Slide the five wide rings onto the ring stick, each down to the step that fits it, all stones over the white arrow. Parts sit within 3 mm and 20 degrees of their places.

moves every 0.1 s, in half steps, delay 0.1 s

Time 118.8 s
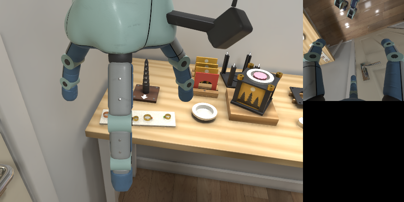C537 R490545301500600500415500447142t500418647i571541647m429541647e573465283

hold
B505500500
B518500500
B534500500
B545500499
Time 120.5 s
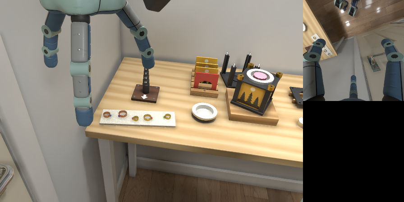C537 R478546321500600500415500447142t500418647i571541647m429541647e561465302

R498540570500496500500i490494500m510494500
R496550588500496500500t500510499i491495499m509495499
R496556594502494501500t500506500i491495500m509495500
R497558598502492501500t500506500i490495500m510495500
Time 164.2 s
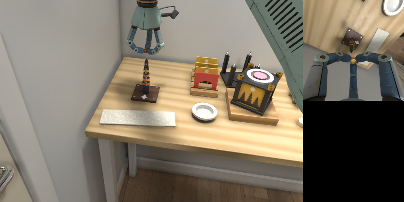C537 R493593434500600499483499401015t500484632i513507632m486507632e530503360

hold
R499500502
hold
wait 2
R499520498
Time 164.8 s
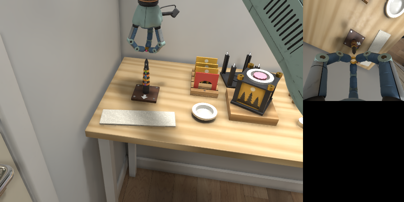C537 R493593435500600500484500401015t500485632i513507633m487507632e530505361

R497540497
R498548499
R500546500
R500536500
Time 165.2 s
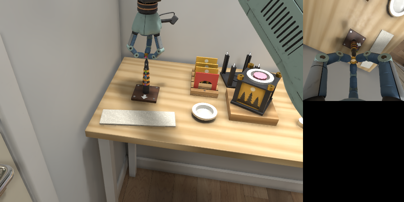C537 R493600435500600500484500401015t500485632i513507633m487507632e529507362

R499526498
R498522499i498498499
R500520500
R500512500m502500499
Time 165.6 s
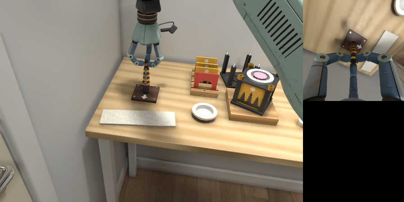C537 R493607435500600500484500401015t500485632i514507633m487507632e528509363

R500504500
hold
hold
Rt500501500i499500499m501499500
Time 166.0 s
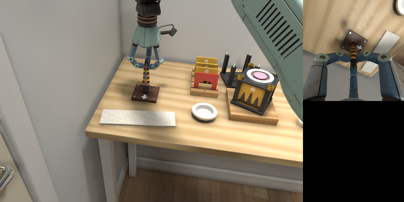C537 R493608435500600500484500401014t500484632i514507633m487508632e528510364

Rt500499500i499500500m500499500
Rt500498500i502501500m498501500
Rt500495500i504502500m496502500
Rt500496500
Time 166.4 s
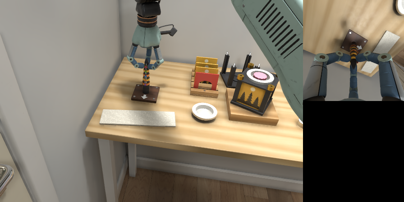C537 R493608435500600500484500401016t500483632i514507633m486508632e528510364

Ri503502500
hold
Ri501501500
hold
Ri500501500m499500500
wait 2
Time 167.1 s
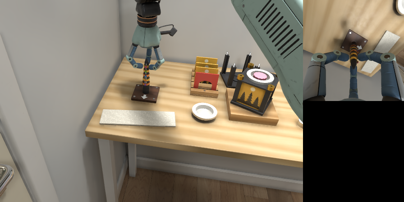C537 R493608435500600500484500401024t500479632i518510633m483510632e528510364

R500482500
R500458500
R502432499
R510416492
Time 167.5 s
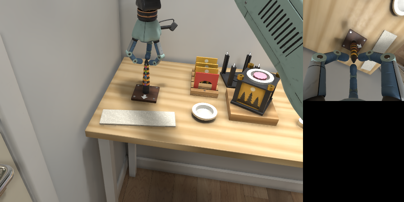C537 R493602435500600500484500401025t500479632i518510633m482510632e529508363

R530412479
R553422464
R568434454
R570450452
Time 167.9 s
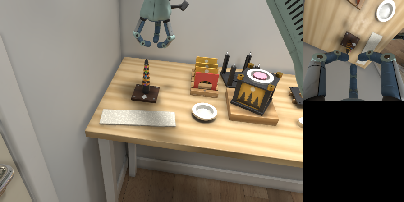C537 R501584430500600500484500401025t500479632i518510633m482510632e534496355

R556466461
R538478473
R518490488
hold
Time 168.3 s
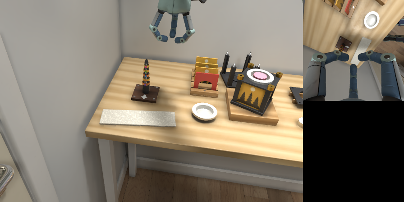C537 R512577422500600500484500401025t500479632i518510633m482510632e541485346

hold
hold
hold
hold
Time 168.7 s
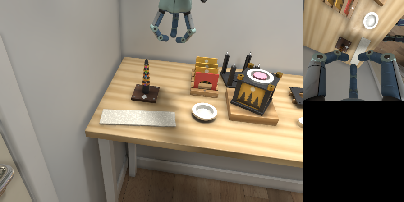C537 R512577422500600500484500401025t500479632i518510633m482510632e541485346

hold
hold
hold
hold
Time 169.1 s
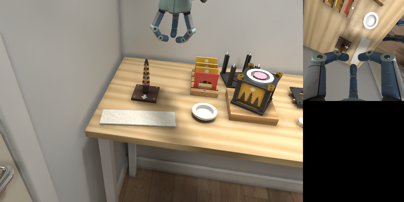C537 R512577422500600500484500401025t500479632i518510633m482510632e541485346

hold
hold
hold
hold
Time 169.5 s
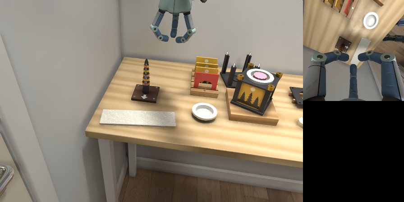C537 R512577422500600500484500401025t500479632i518510633m482510632e541485346

done
